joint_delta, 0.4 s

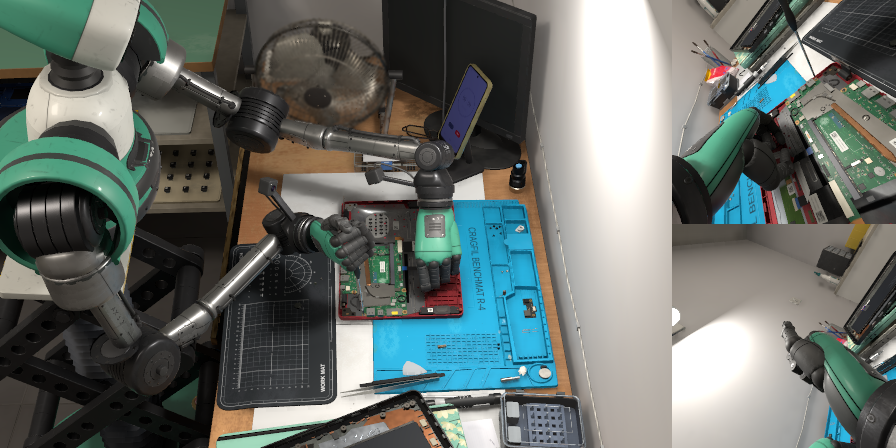R joints 14 4 -49 96 73 87 1, 483 -72 219, 92 0 39, -6 -99 16, 0, tips 54 100 77, 23 46 56, 5 44 53, -12 42 46, -29 40 43. L joints 53 4 -34 57 60 -81 -68, 555 -10 10, 0 1 -100, 6 100 1, 1, tips 18 -35 106, 18 -59 108, 7 -43 74, -10 -40 65, -21 -39 59. Torso joints 226. Base. Camera 439 -1183 1246, -2 73 -68, 100 -3 -6

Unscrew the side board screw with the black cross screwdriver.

R497513496506507484514500t501500500i500502499m500502499r500502499l499501499 L500498498490497504497502i499496504m500500501r500500500l501501499 B500500500
